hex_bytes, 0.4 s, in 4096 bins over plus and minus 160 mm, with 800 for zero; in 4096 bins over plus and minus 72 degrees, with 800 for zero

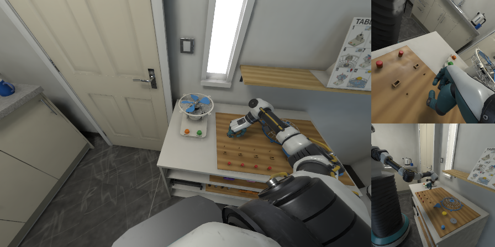R 293 639 467, 5 100 0, -100 5 -7, 5, tips 18 32 107, 18 61 108, 6 43 74, -10 40 66, -21 39 60. Base. Head -26 47. Camera 705, 0 74 67, 100 0 0

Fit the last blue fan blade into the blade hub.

7F6803806804801800F138008008008008008008008008008008008008008008007426A07B0800800
